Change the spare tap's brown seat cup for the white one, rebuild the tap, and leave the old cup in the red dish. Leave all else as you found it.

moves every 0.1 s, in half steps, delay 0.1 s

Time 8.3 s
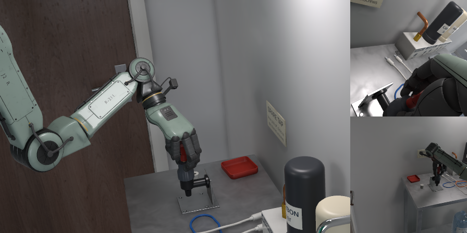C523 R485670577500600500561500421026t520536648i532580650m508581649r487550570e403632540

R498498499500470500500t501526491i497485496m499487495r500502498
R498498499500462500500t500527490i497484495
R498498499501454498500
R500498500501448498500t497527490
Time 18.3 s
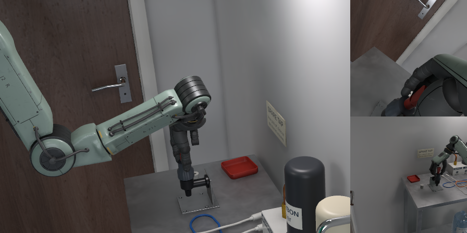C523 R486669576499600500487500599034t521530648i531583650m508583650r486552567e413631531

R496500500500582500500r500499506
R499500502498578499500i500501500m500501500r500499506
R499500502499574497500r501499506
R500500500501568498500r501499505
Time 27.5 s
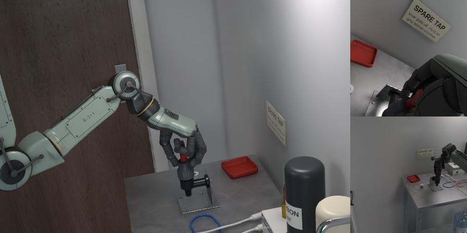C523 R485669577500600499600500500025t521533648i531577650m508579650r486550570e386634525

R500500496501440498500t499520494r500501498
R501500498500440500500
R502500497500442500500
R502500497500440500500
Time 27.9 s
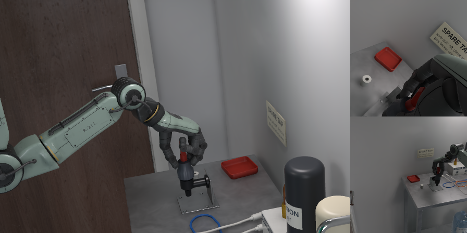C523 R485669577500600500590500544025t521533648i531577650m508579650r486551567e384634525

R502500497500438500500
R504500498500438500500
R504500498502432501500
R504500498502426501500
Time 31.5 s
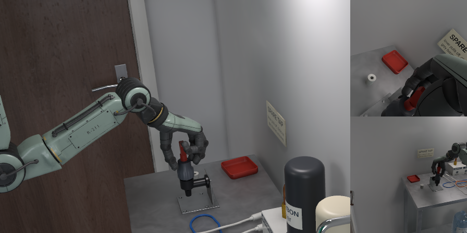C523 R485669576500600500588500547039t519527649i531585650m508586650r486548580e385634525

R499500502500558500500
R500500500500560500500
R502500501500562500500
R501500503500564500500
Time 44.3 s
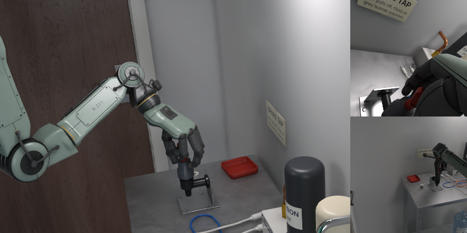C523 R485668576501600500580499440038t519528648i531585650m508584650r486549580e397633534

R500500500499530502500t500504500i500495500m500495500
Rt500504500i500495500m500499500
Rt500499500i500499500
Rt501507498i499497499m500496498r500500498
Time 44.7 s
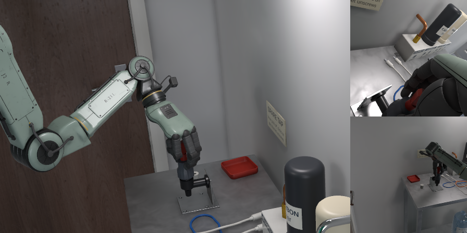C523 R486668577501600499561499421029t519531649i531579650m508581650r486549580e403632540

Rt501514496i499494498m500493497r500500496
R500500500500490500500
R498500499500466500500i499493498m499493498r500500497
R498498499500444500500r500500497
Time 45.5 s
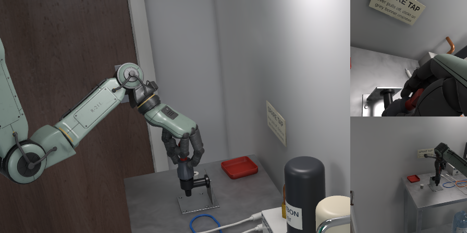C523 R485668577500600500593500462027t520533648i531578650m508579649r486549573e393634530

R499498497501434498500r500501497
R499498497501438498500r500501497
R501498498501440498500
R501498498501440498500
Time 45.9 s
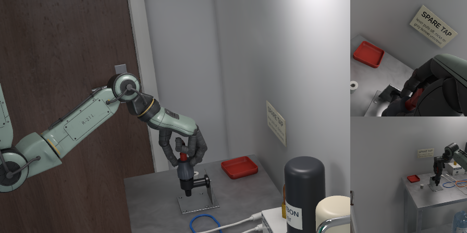C523 R485668576500600500599500512026t521533648i531578649m508579649r486551569e385634525

R502498497501440498500
R502498497502442501500
R502498497502442501500
R504500498500438500500t498518495r500501500
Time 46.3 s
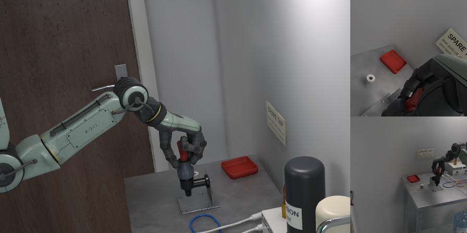C523 R485668576500600500581500558026t521533648i531578649m508579649r486551568e386634526

R503498499500436500500
R504498498500434500500
R504500498502428501500
R504500498502422501500
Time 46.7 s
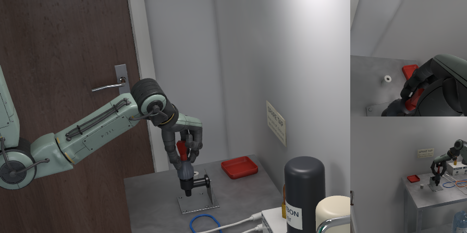C523 R485668576501600500550500586026t520533648i531578649m508579650r486552568e393634528

R505498499499416502500
R504500500499416502500
R504500500501426503500
R502498501501444503500
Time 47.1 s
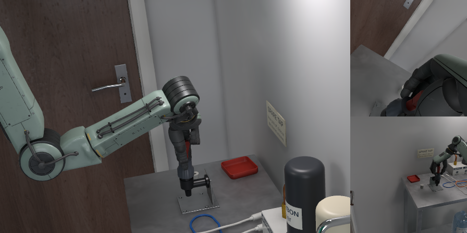C523 R486668576501600500491500600026t519533648i531578649m508579650r486552568e411631531

R500494500499470502500
R500490500
R500494500500498500500t500517496i499493499
Rt500512497i499495499m500493497
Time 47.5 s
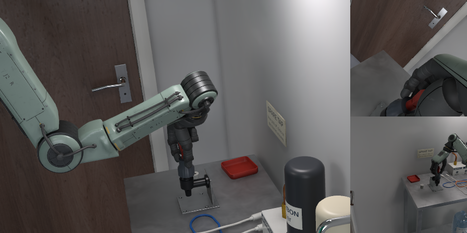C523 R486667576500600500466500594026t518533648i531578649m508580650r486552568e419629532

hold
hold
R497492501500506500500t501513497m500493498
R496484500500512500500
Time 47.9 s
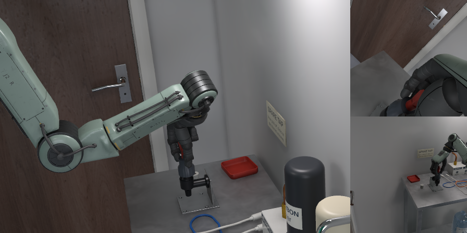C523 R486667576500600500466499594027t518533648i531578650m508580650r486552568e419629532

R496476500500518500500
R497472501500526500500
R494472506500532500500t502514497i499494499m500492498
R484474511500536500500
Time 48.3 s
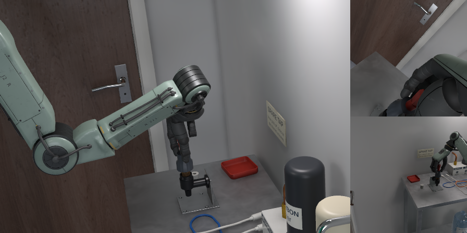C523 R485662576500600500479500598027t518533648i531578650m508580650r486552568e416630532

R470482522500536500500t502516496i499493498m500491497
R457494528500536500500t502517495i499492497m500490496
R452502532500538500500t502519495
R452508532501538498500
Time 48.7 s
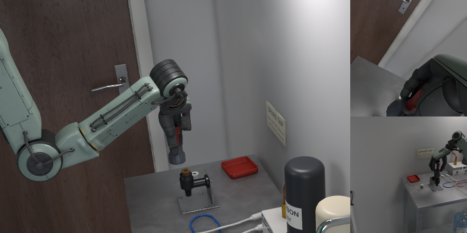C523 R479659580500600500507500600026t519533648i531577650m508580650r486552568e405632530

R451520534501536498500
R451536534502536501500
R456560529502534501500
R462580528501530498500
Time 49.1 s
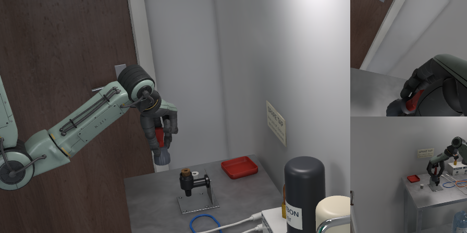C523 R468663588500600500535500594026t519533648i531577649m509580650r486552568e388634526

R470588522501524498500
R478584513501516498500
R490574505500508500500
R496562502
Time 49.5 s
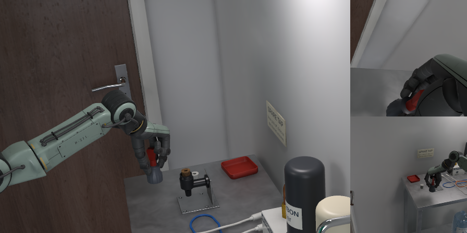C523 R462681592500600500552500586026t519533648i531577649m509580650r486552568e377633520

R500544500
R500528500
R500514500t502516496i499493499m499491497
Rt502512497i499495499m499493497
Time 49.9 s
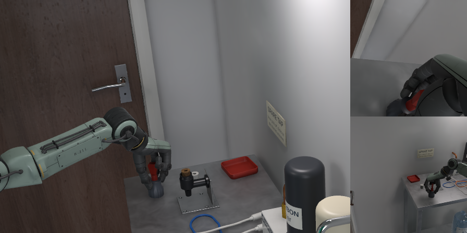C523 R461691593500600500553500585026t519533648i531577649m509580650r486552568e376633519

hold
hold
Rt501510498i499496499m500495499
Rt500503500i500499500m500498500
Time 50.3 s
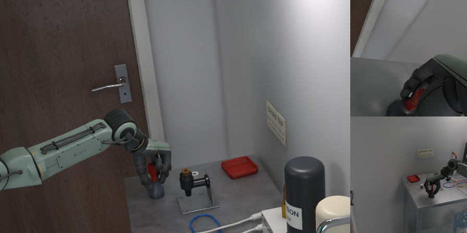C523 R461691593500600500552500585027t520533648i531578650m508580649r486552568e376633519

Rt500499500i500501500m500501500
hold
Ri500501500m500501500
R500498500t500499500i500501500m500501500
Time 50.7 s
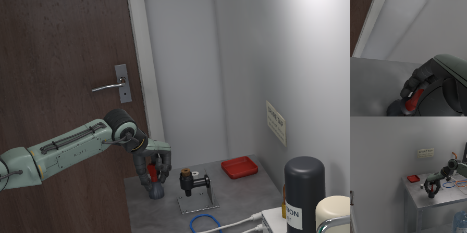C523 R461691593500600500552500585030t519531649i531579650m508581650r486552568e376633519

R500488500500496500500t500497500i500503500m500503500
R500474500500490500500t500493500i500508500m500507500r500499503
R500452500500484500500t500492500i500509500m500508500r500499506
R501436498500480500500m500505500r500499506
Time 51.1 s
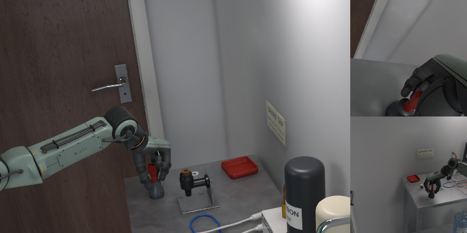C523 R461688593500600500549500587037t519528649i531583650m508585650r486552568e377633520

R500430500500478500500r500499506
R502434501500478500500r500498505
R502450501499482502500r500498505
R500468500499488502500
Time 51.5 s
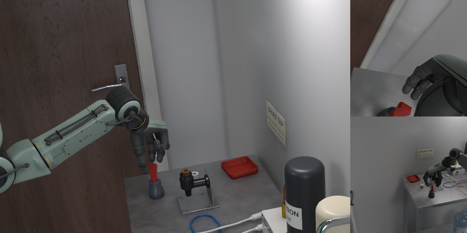C523 R461674593501600501535499594048t519522649i531589650m508590650r486550577e380633522

R500484500
R500494500
hold
hold
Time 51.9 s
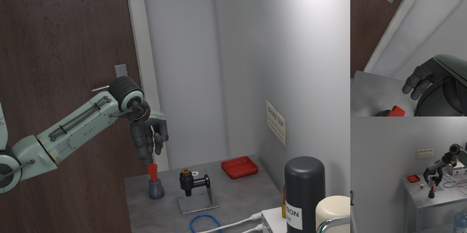C523 R461670593500600500530500595048t519522649i531589650m508590650r486548580e383634524

hold
R500500500t500497501i499506501m500495498
Rt500486502i496517502m499480485
Rt500474501i493525501m499465462
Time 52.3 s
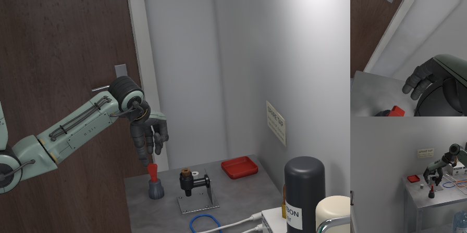C523 R461670593500600500530500595049t519521649i531591650m508588649r486548580e383634524

Rt500471498i491524498m500472452
Rt501480496i493518496m501487460
Rm501497483
Rt500496499i498504499m500499493
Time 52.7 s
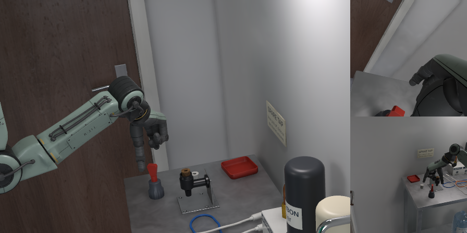C523 R461670592500600500530500595077t519491649i521621650m507553598r486548580e383634524

Rm500500496
hold
hold
R501492498501498498500t500502501i500494502
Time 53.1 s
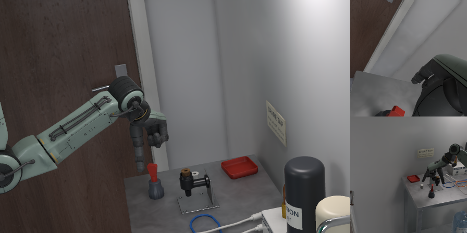C523 R461670592500600500530500595083t519487647i519625648m508553590r486548580e383634524

R505486496502494497500t500505501i500490501
R509488489500488493500t500508501i500488501
R515492483500482488500t500511501i500490500
R520492479502476485500t500510501i500491500
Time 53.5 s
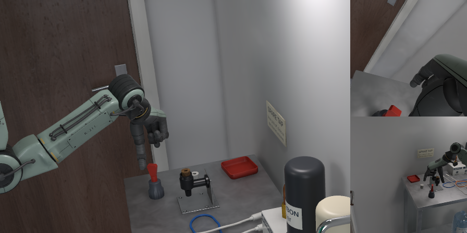C523 R462668591503600501525498597073t519491648i520614650m508553590r486548580e383634524

R522492476502472482500t500507499i500490500
R523494474500470481500t500505499i500489500
R523494474500472481500t500507499i500489500
R521494473502472482500t500509500i500490500
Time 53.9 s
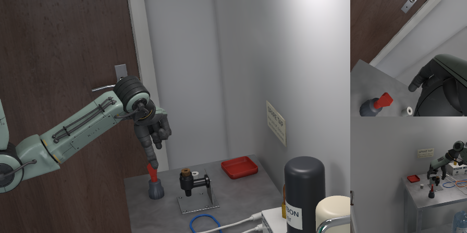C523 R468666586516599504505495600055t520503649i520601650m508553590r486548580e385634525

R521496473502470482500t500510500i500490500
R523496474500470481500t500511500i500489500
R523494474500472481500t500510500i500495500
R523494474500472481500t500510500i500495500
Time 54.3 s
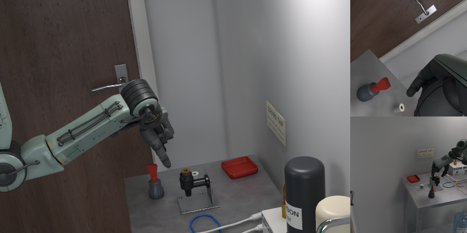C523 R473665581528595510482495598036t519515649i520588650m508552589r486548580e387634526

R523494474502472482500t500510500i500496500
R521496478500476484500t500500499
R517496480501480487500t501506499i501490498m500500498r500500498
R511498486501486491500t500502500i500499500m500500501r501500500
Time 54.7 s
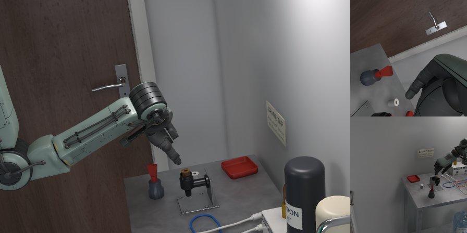C523 R478663576538590518461498592023t519525649i520583650m508552589r486548580e391634527

R508498491499490495500t500504500m500500501r500500501
Rt499500500
Rt500507499i500493498m500500499r500500499
R500500500t500500501i500501500m500501500r501500500
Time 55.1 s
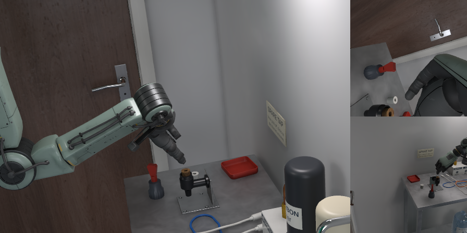C523 R480663574541588522454499589020t520528648i520582650m508552590r486548580e393634527

Rt500501500m500500501r500500501
R500502500m500500501r500500501
R503508502
R508518502
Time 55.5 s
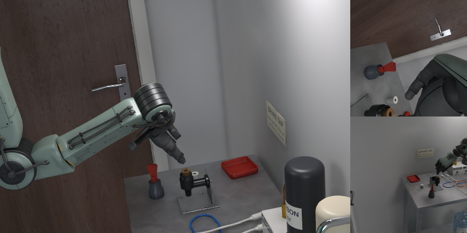C523 R480663574541589522454500589018t519530648i520582650m508552590r487548580e393634527

R513530506
R516538508499498497500
R515540507
R511534505500500500500
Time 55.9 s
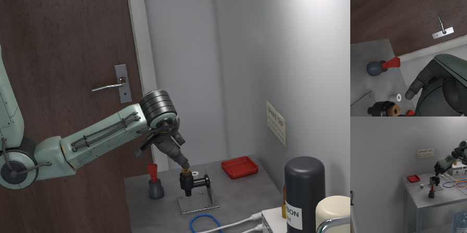C523 R483669575541588522453500588018t520530648i520582650m508552590r487548580e394634527

R506526501
R503518502
R502510501
hold
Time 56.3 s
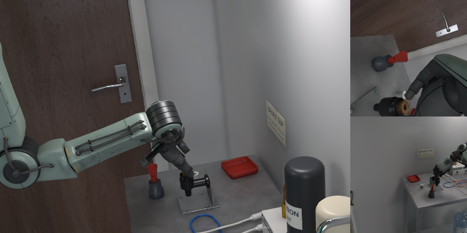C523 R485675576541588522453500588018t520530648i520582650m508552590r487548580e395633527

hold
Ri500498500
Rt500504501i500495500
Ri500495500
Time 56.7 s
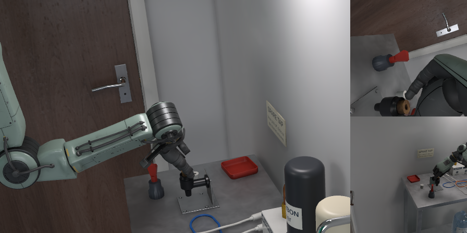C523 R485675576541588522453500588018t520530648i520582650m508552590r487548580e395633527

Rt500504500i500494500
Rt500505500i501494500
Rt500505500i501494500
Rt500504500i500498500
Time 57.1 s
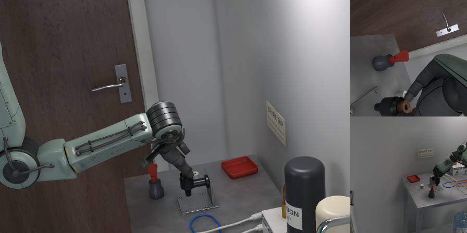C523 R485675576541588522453500588010t520535649i521576651m508552590r487548580e395633527

Rt500503499i500494498m500500499r500500499
Rt500507498i501490497m500500496r500500497
Rt501509497i502488496r500500496
Rt501506498i501493498m500500496r500500496
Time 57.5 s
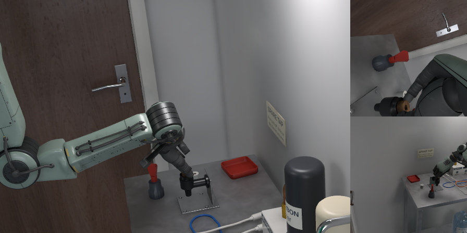C523 R485675576541588522453500588008t519536649i521574650m508553588r487548579e395633527

Rt501504499i501495499m500500496r500500496
Rm500500496r500500497
Rm500500496r500501497
Rm500500497
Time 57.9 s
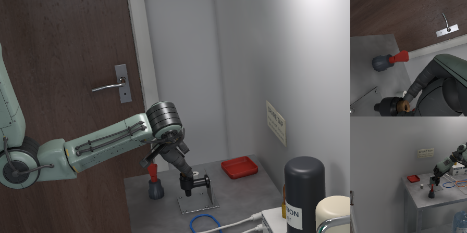C523 R485675576541588522453500588008t520536649i521574650m508553583r487548574e395633527

R500498500
R500488500r500501499
R500474500
R502456501
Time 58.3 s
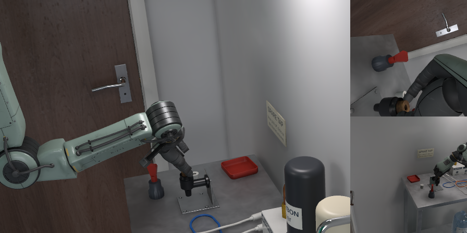C523 R485674576541588522453500588008t520536649i521574651m508553580r487550572e395633527

R507448507
R529458529500498500500
R552476553500496500500
R567492567500494500500
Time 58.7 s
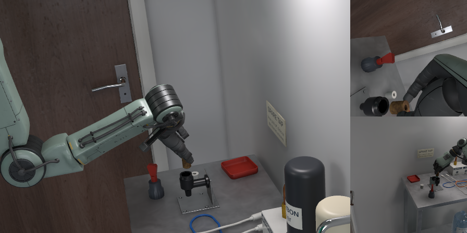C523 R487665579542588522453500588008t520536649i521574650m508553580r487550571e400633528

R571502572500494500500t500506498m500500499
R568514572t501507498i501493498r500500499
R567522571503496499500t501508498i501492498m500501498r500501498
R566532568503494499500t501509498i501491497m500501497r500501497
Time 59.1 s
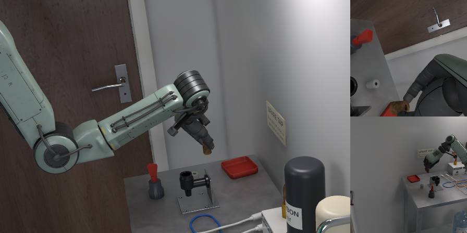C523 R502665594540589523450501586008t520536648i521574650m508553580r487550571e418629534

R565540566501494498500t501510498i501490497
R558544559t501511497i501489496m500500498
R552544553501496498500
R539550540i502490497
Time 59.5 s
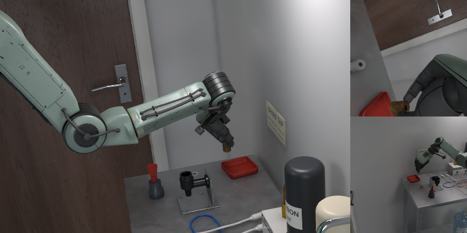C523 R516673609539589525446500584008t520536649i521573650m508554577r487551568e433622542

R525556525
R512552512
R505538503
R499522497
